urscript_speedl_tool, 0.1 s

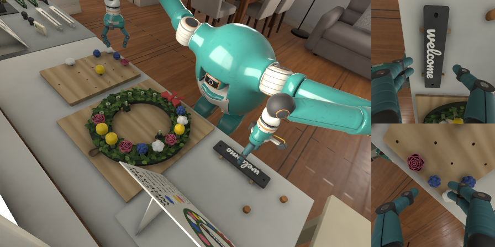R -263 546 979, 0 100 -1, -99 0 -13, 58, tips 0 -38 146, 12 37 147, -12 37 146. L 321 569 407, 1 100 0, -68 1 -73, 80, tips 0 49 146, 12 -48 147, -12 -48 147. Base. Camera 1413, 12 74 67, 99 -16 0

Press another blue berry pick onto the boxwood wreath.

speedl(in_tool([0.001, 0.001, 0.004, 0.00, 0.00, 0.00]), a=5) # right
rq_move(138) # right
set_thumb([0.000, 0.000, 0.000]) # right
set_index([0.000, 0.000, 0.000]) # right
set_middle([0.000, 0.000, 0.000]) # right
speedl(in_tool([0.000, 0.000, 0.000, 0.00, 0.00, 0.00]), a=5) # left
rq_move(93) # left
set_thumb([0.000, 0.000, 0.000]) # left
set_index([0.000, 0.000, 0.000]) # left
set_middle([0.000, 0.000, 0.000]) # left
set_base([0.000, 0.000, 0.00])
